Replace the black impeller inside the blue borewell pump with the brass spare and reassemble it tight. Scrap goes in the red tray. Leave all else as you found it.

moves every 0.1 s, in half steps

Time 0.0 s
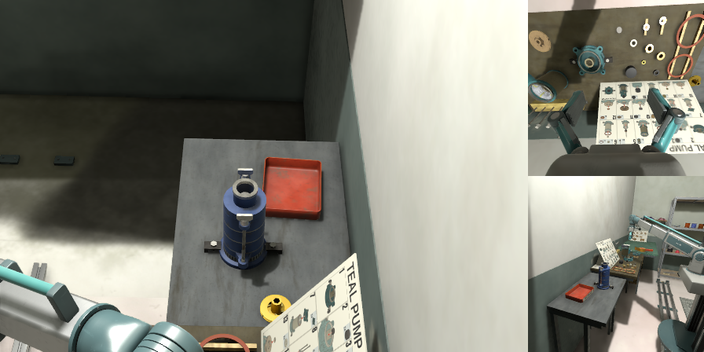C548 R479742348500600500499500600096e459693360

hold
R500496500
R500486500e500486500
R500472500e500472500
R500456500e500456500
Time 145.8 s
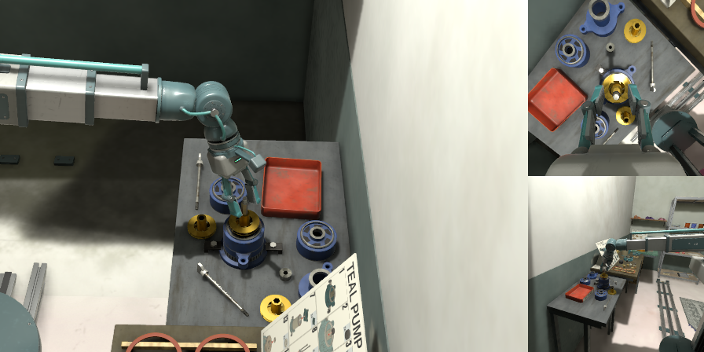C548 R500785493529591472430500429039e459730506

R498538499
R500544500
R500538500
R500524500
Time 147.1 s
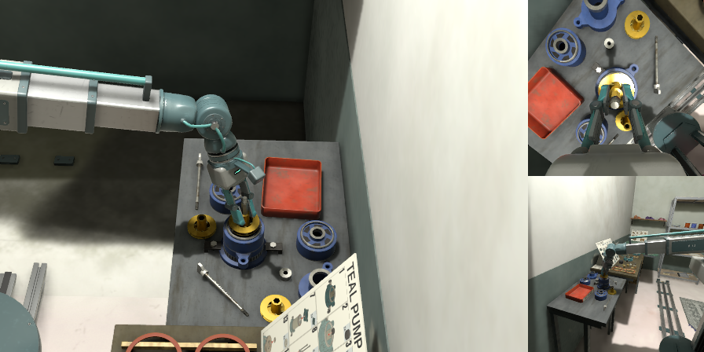C548 R500793493529591472430500429020e459736506

hold
hold
R500496500
R500488500
R500472500
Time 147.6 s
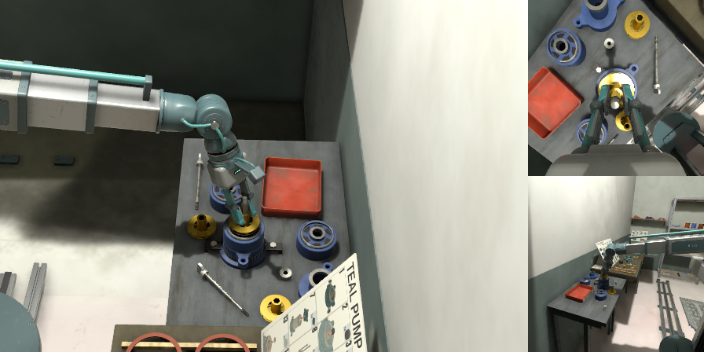C548 R500793493529591472430500429020e459736506

R500454500
R500438500
R500430500
R498428499
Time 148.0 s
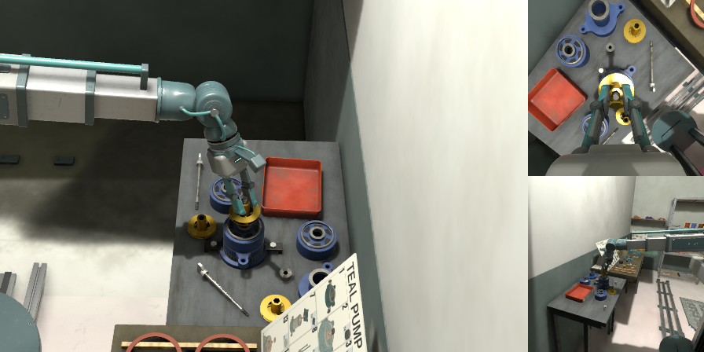C548 R500783493529592472430500429020e459728506

R500428500
R500438500
R500454500
R500472500
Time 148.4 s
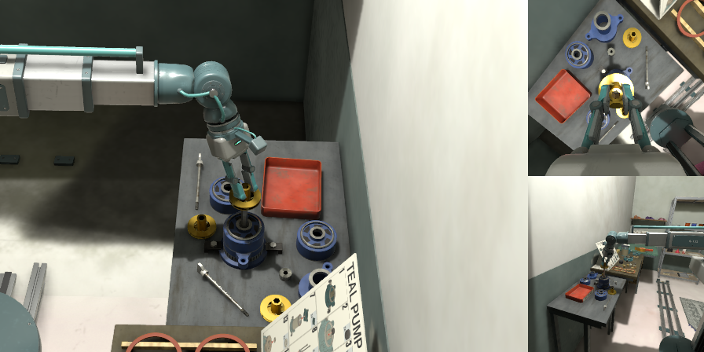C548 R500773493529592472430500429020e459719506

hold
hold
hold
R495494492
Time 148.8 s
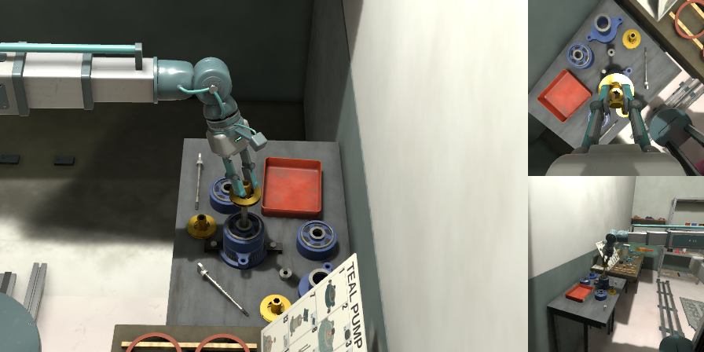C548 R500771492529591472430500429020e459717506

R489488481
R474486459
R462490440
R456510424
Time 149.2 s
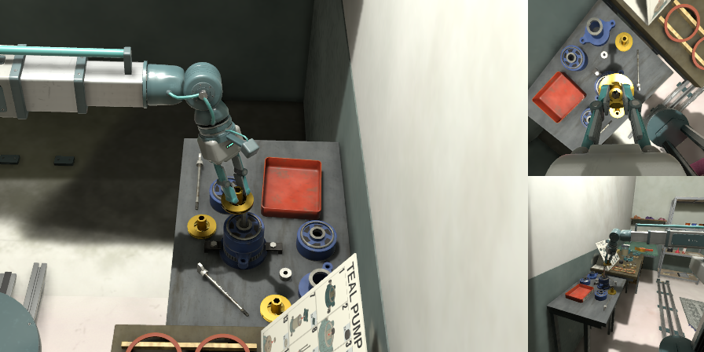C548 R496769487529591472430500429020e455716501

R452536419
R454568423
R459588431
R463600439
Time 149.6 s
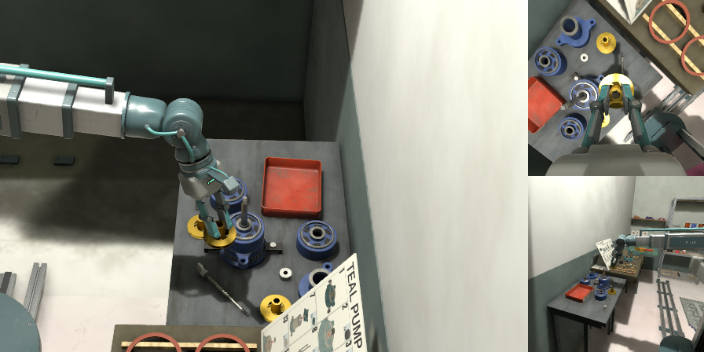C548 R488781471529591472430500429020e447724489

R466604442
R466604442
R466604442
R466600445
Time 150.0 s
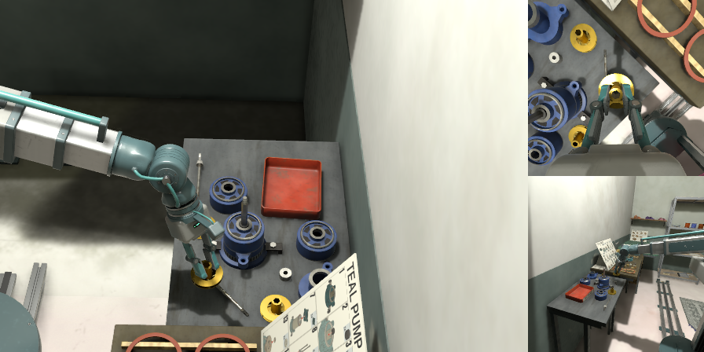C548 R482801461529591472430500429020e442740481

R469592452
R476574463
R485554476
R492538486
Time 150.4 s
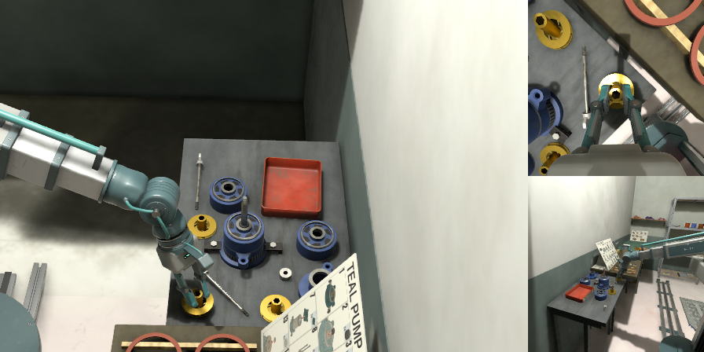C548 R478814455529591472430500429020e438752475

R496528495
R498516499
hold
hold
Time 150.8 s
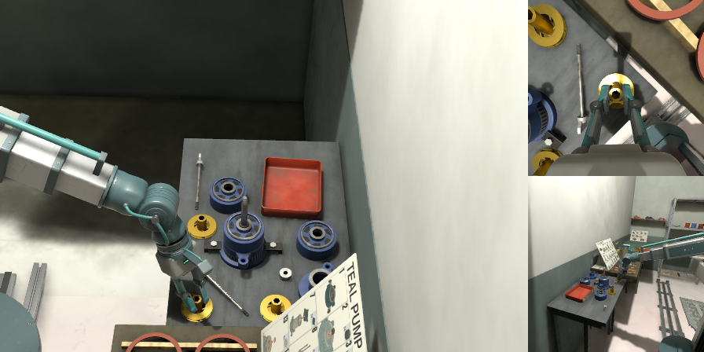C548 R477816454529591472430500429020e438755474

R500502500500500500519
hold
hold
hold
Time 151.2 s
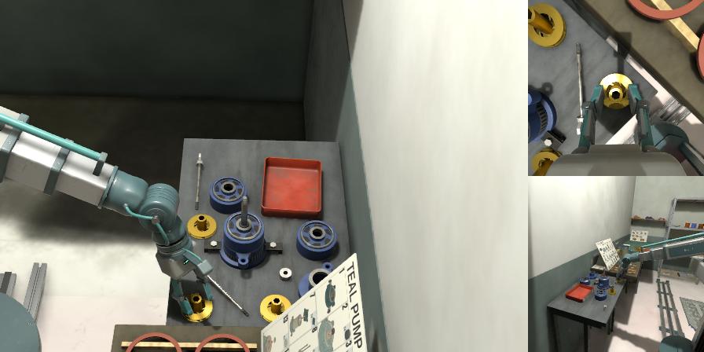C548 R477816454529591472430500429039e438755474

R500498500
R500488500
R501474503
R499456513
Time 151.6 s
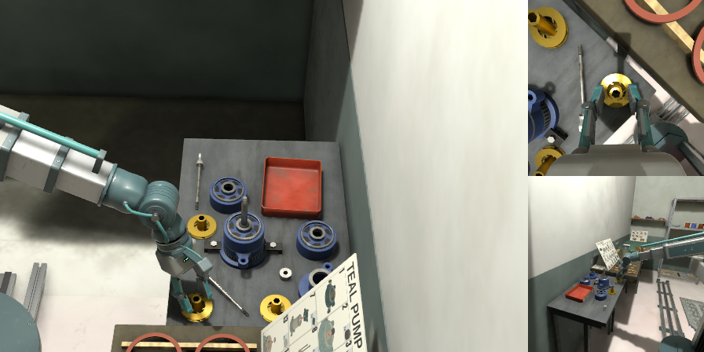C548 R477815455529591472430500429039e438754474

R498444532498500499540
R498436563498500499540
R497436590498500499540
R500438612500500500540
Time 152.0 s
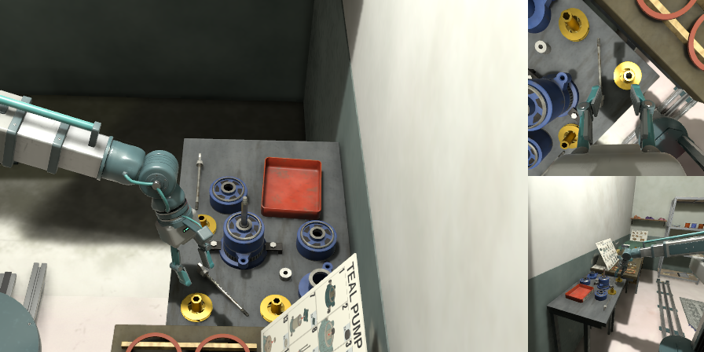C548 R477803467529591471430500429054e437745482

R505444619500500500540
R516456620500500500536
R531466612
R556478588
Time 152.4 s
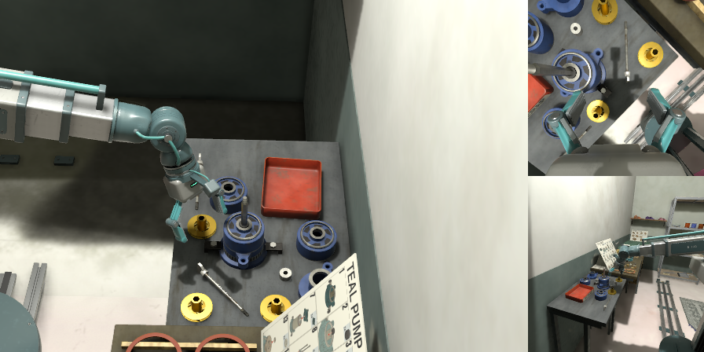C548 R480795487529591470430500429096e439738500

R578486559
R596494528
R599502509501500498500
R577510499
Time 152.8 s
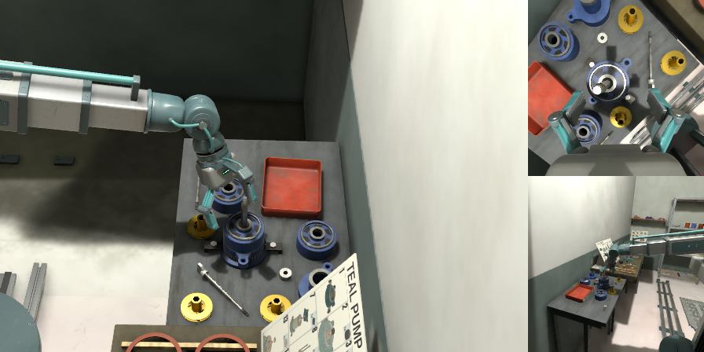C548 R497794492529591471429500429096e454737506

R547514497
R521512497
R508506498498500499500
hold
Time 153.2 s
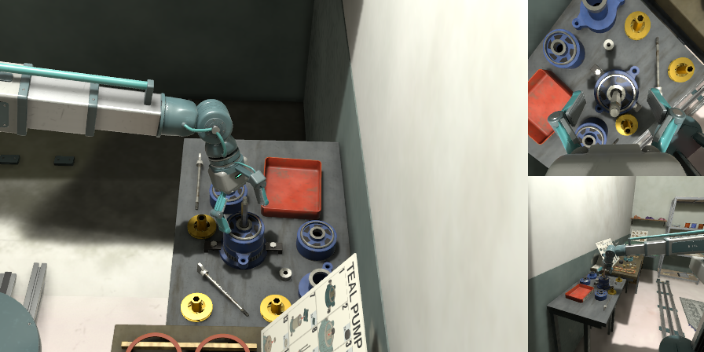C548 R501796492530591470429500429096e460739506

R502502501
hold
hold
hold
R500510500
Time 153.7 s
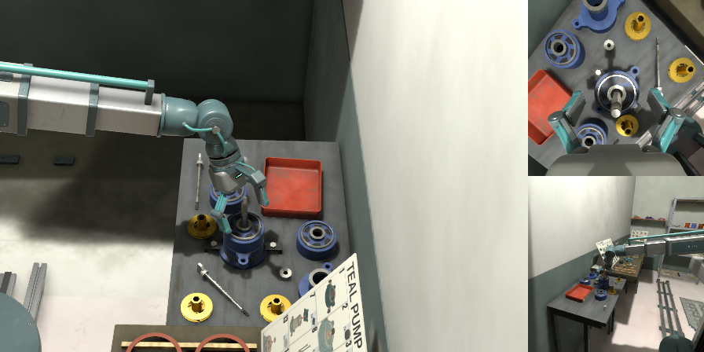C548 R501796492530591470429500429096e460739506

R500524500
R500546500
R500562500
R500558500
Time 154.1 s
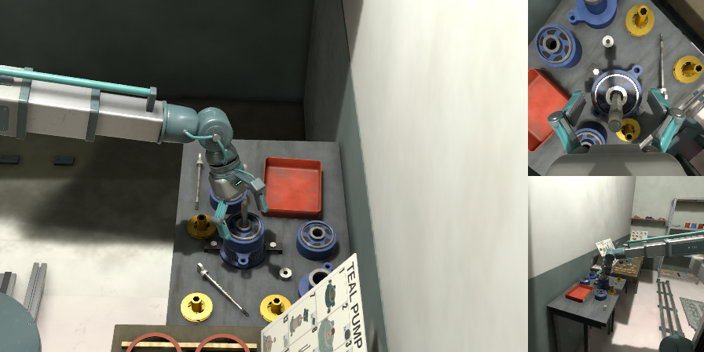C548 R501803492530591470429500429096e460745506

R500544500
R500524500
hold
hold
